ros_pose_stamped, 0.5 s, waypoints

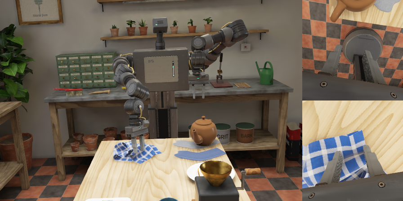R 730 -125 914, 17 6 -98, 77 -63 9, 39. L 428 201 1093, 0 0 -100, -8 -100 0, 39. Camera 2132 -10 1501, -97 -3 -24, -2 100 -5
right_pose: {position: {x: 0.7301, y: -0.1249, z: 0.9142}, orientation: {x: 0.898, y: 0.431, z: 0.090, w: 0.007}}
right_gripper: {position: 0.0393}
left_pose: {position: {x: 0.4277, y: 0.2006, z: 1.0928}, orientation: {x: 0.999, y: -0.042, z: 0.000, w: 0.000}}
left_gripper: {position: 0.0392}

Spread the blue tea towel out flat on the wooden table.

right_pose: {position: {x: 0.6259, y: -0.0806, z: 1.0030}, orientation: {x: 0.899, y: 0.437, z: 0.001, w: -0.001}}
left_pose: {position: {x: 0.4271, y: 0.2001, z: 1.0929}, orientation: {x: 0.999, y: -0.042, z: 0.000, w: 0.000}}
